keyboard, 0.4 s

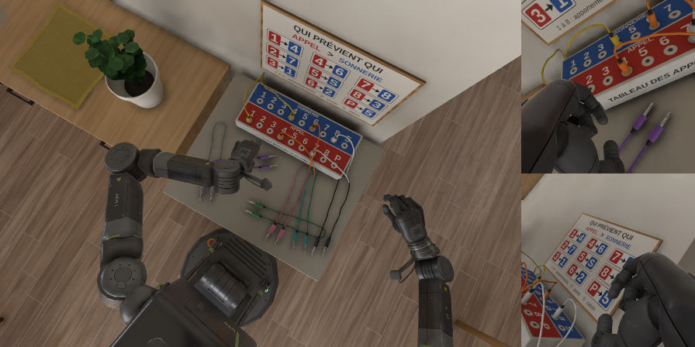R 361 852 54, -35 60 72, -27 -80 54, 10, tips 17 29 106, 18 65 108, 6 43 74, -10 41 66, -21 39 60. L -20 942 192, 9 100 -4, -34 -1 -94, 11, tips 17 -29 106, 17 -66 108, 6 -44 74, -10 -40 66, -21 -39 60. Base. Camera 1050, 0 99 15, 100 0 0

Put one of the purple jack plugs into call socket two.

L> a3 f44 s8 k3 q14 l15
